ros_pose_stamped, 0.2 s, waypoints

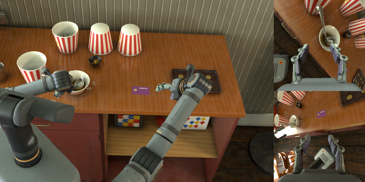R 661 38 1130, 10 64 -77, 53 -68 -50, 60. L 421 415 1035, 31 51 -80, 89 13 43, 70. Camera -90 -485 2125, 50 45 -74, 71 -70 4
right_pose: {position: {x: 0.6609, y: 0.0378, z: 1.1297}, orientation: {x: -0.907, y: -0.247, z: -0.140, w: 0.312}}
right_gripper: {position: 0.0597}
left_pose: {position: {x: 0.4212, y: 0.4146, z: 1.0352}, orientation: {x: -0.580, y: -0.750, z: -0.316, w: 0.036}}
left_gripper: {position: 0.0700}

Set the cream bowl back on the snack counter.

finished: true
